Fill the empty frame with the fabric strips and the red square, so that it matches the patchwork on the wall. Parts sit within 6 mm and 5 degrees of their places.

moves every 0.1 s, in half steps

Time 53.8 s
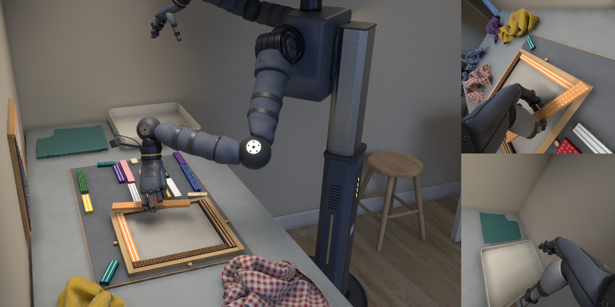C524 R439597738500600500412500548096t515488623i521606624m504606625r487607622l472604602e522575772 L443689578504595531491469595021t515471624i524435625m506435625r490460563l478460557e516643568

L535502527510464499500e517500495
L536502524510464499500t501498500i499502500r500500499l501500499e518492487
L529502520509468498500e513492488
L521500514507474499500e509492489
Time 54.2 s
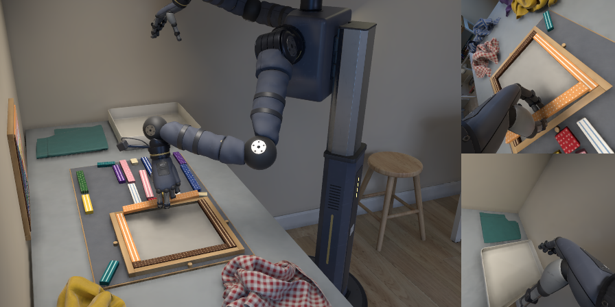C524 R439596738500600500412500548096t515488623i521606624m504606625r487607622l472604602e522575772 L449689583496593537468464587021t516472625i523435625m506435625r490460563l479460556e520643567

L511500509e506494492
L503500503501496501500
L500500500500500500500
hold
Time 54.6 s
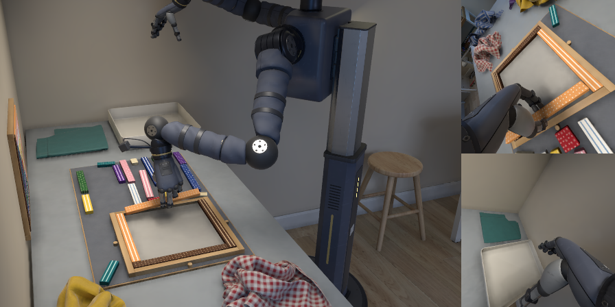C524 R439597738500600500412500548096t515488623i521606624m504606625r487607622l472604602e522575772 L450689584494592538464463586021t516472625i523435625m506435625r490460563l479460556e521642566

L500500500
L499508501e502496496
L499518501500502503500e500492492
L500522500e502490490
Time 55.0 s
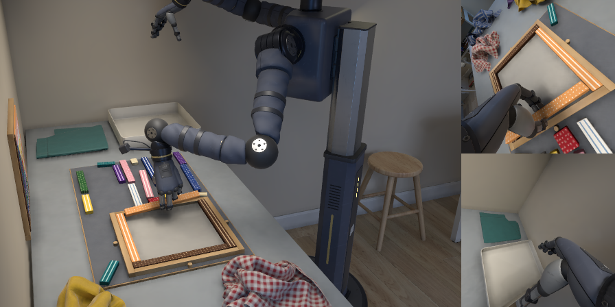C524 R439597738500600500412500548096t515488623i521606624m504606625r487607622l472604602e522575772 L450692584494592538465463586021t516472625i523435625m506435625r490460563l479460556e521641565

L500520500e499490490
L496512498e493488490
L496506498e492488488
L496504498497500506500t499497499e501486489
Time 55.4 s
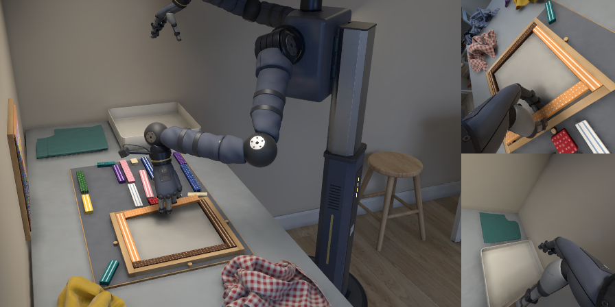C524 R439597738500600500412500548096t515488623i521606624m504606625r487607622l472604602e522575772 L449694584494592537466463586021t515472625i523435625m506435625r490460563l479460556e520639563

L501506499495500510500e512488489
L503506500497500511500
L503506500498500510500t501498500i500501500m500501500
L501502501t500499500
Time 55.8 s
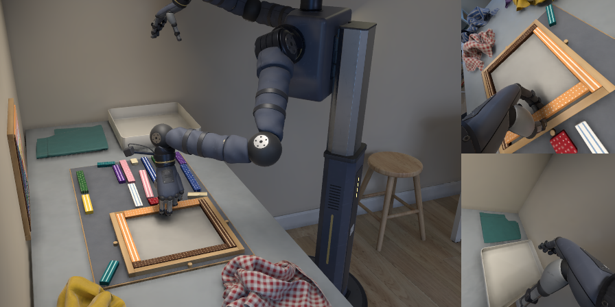C524 R439596738500600500412500548096t515488623i521606624m504606625r487607622l472604602e522575772 L449696584487593535468462587022t515472625i523435626m506435625r490460563l479460556e523637562

L501498501499500501500t500501500i500499500m500499500
L500496500t500502500i500498500m500497500
Lt500504500i500496500m500496500
Lt500504500i500496500r500500501l500500501
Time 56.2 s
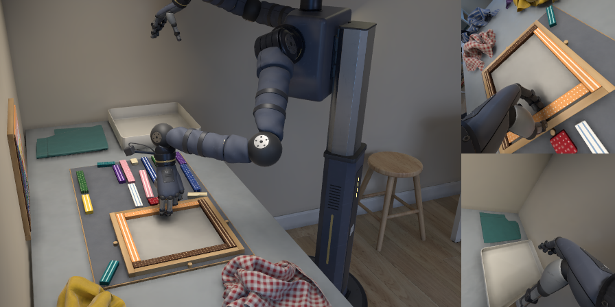C524 R439597738500600500412500548096t515488623i521606624m504606625r487607622l472604602e522575772 L449695584487593535468463587028t515475625i523432626m506432625r490460563l479460556e523637562

Lm500498500r500500502l500500502
hold
L500500503r500500502l500500502
L497500508
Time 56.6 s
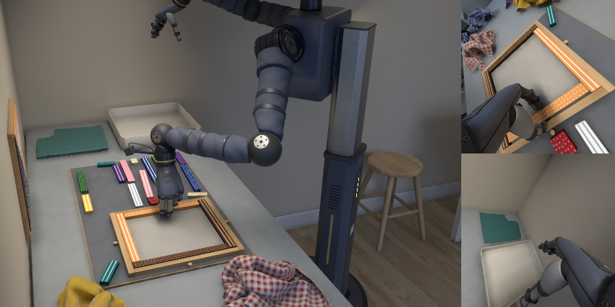C524 R439597738500600500412500548096t515488623i521606624m504606625r487607622l472604602e522575772 L449695584487593535468463587031t514476625i523430626m506430625r490460565l479460559e523638562

L495500515l500501501
L495500512
L497498508
L500498500
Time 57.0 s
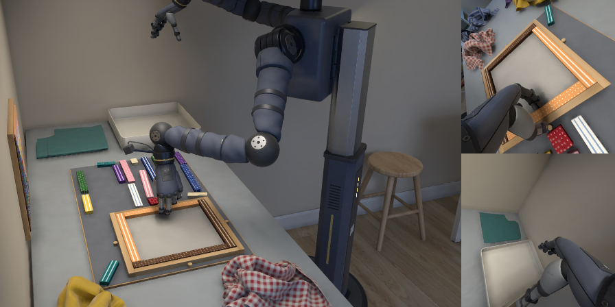C524 R439597738500600500412500548096t515488623i521606624m504606625r487607622l472604602e522575772 L448695586487593535468463587032t514477625i523430626m506430625r490460565l479461559e521638563

L503494494
L503480494
L502468496500502500500t501498500i500501500
L500474497497510500500t501496499i500502499m500502499r500500499l500500499
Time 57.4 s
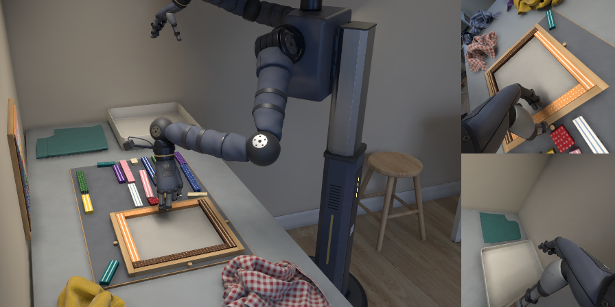C524 R439597738500600500412500548096t515488623i521606624m504606625r487607622l472604602e522575772 L449690585487593535470463588030t515476625i523430626m506430625r490460565l479461559e522637562

L500490500496520498500t500499500i500501500m500501500r500500501l501500500e494480484
L499500501493528498500t500497500i500501500m500501500r499500500l500500499e491476481
L498500504493534498500t500498500r500500499
L493496517492536500500t500501500r500500501l500500501
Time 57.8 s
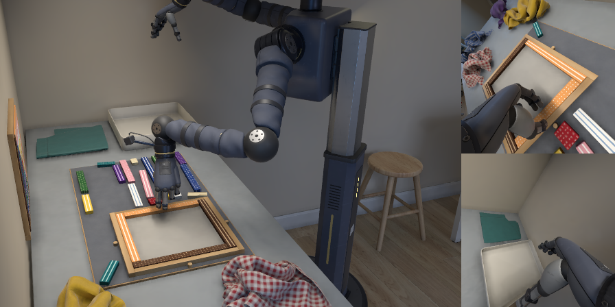C524 R439597738500600500412500548096t515488623i521606624m504606625r487607622l472604602e522575772 L449690586496595532489468594026t515473624i523432625m506432625r490460565l478461558e520633558

L490494533490538498500t500501500r500500501
L483492556490538501500
L479490573490538501500
L476494581491536502500
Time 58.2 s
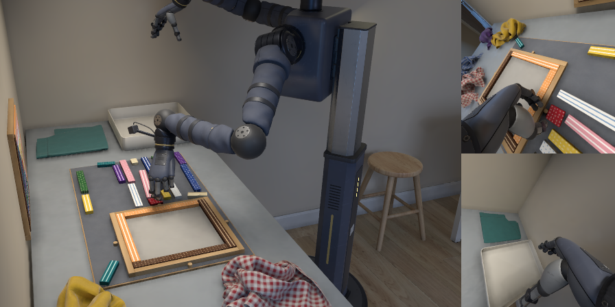C524 R439596738500600500412500548096t515488623i521606624m504606625r487607622l472604602e522575772 L445688598503597525516475596027t515474624i523432625m506432625r490460566l479461560e512631559

L476496584493536501500
L477498585493536501500
L477498585491538502500
L477500585493538504500
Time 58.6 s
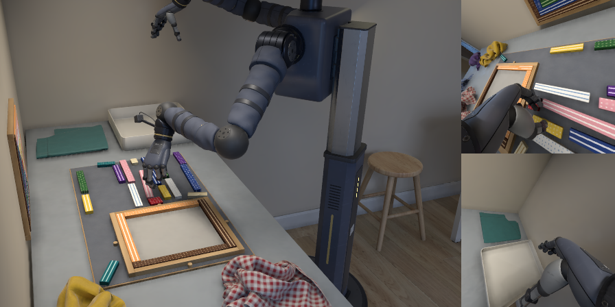C524 R439596738500600500412500548096t515488623i521606624m504606625r487607622l472604602e522575772 L440688616508598516542482589027t515474624i523432625m506432625r490460566l479461560e501635568

L477500585494536505500
L477500585494536505500
L477500585494538505500
L477500582493538507500
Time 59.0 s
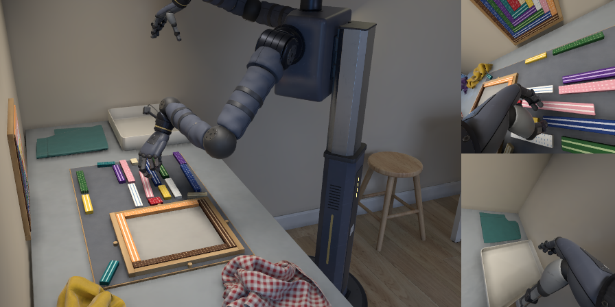C524 R439597738500600500412500548096t515488623i521606624m504606625r487607622l472604602e522575772 L435688634508599509565488575027t515474624i523432625m506432625r490460566l479461560e493640579

L479500584493536507500e465510548
L479500584495536507500
L479500584495536507500
L479504581497536508500
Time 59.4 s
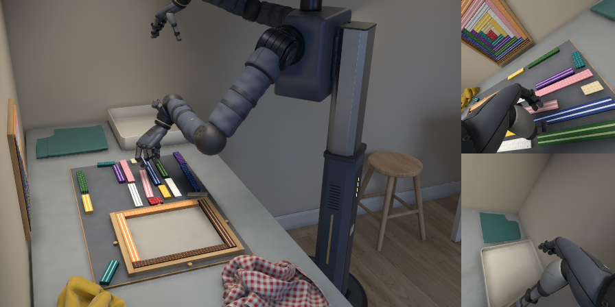C524 R439597738500600500412500548096t515488623i521606624m504606625r487607622l472604602e522575772 L430689651505600503583495555027t515474624i523432625m506432625r490460566l479461560e486642590

L481508577497536508500
L486510562497532508500
L491510543498526507500
L495506521500514503500
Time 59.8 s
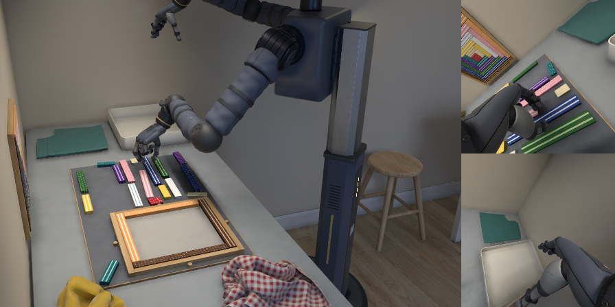C524 R439597738500600500412500548096t515488623i521606624m504606625r487607622l472604602e522575772 L427691663500600500593500536027t515474624i523432625m506432625r490460566l479461560e483643597

hold
hold
hold
hold
hold
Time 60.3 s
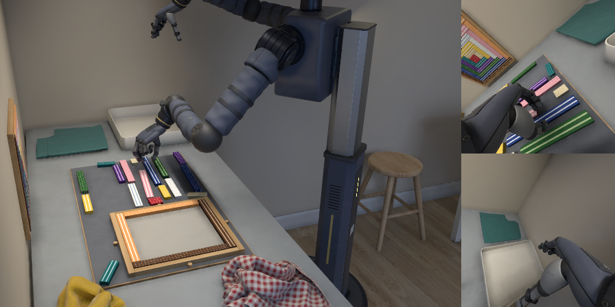C524 R439597738500600500412500548096t515488623i521606624m504606625r487607622l472604602e522575772 L427691663500600500593500536027t515474624i523432625m506432625r490460566l479461560e483643597

Le508508503
L501500501e528526513
L501500501e543542523
Le551546529
